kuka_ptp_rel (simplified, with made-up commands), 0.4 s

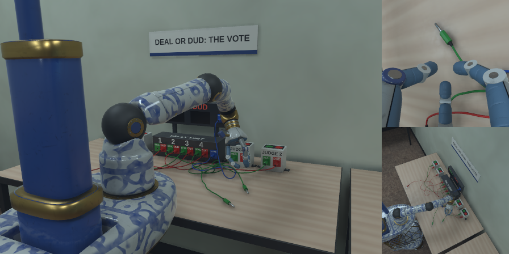R joints 21 74 39 52 120 -97 151, 574 -163 78, -43 -42 -80, 58 55 -60, 26, tips 0 -21 147, 18 11 147, -18 11 147. Torso joints 505. Base. Camera -576 -498 489, 88 43 -21, 43 -90 -2

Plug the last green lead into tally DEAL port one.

PTP_REL {A1 2.47, A2 3.92, A3 0.00, A4 -5.19, A5 4.90, A6 -1.03, A7 7.53}
GRIP(25.9)
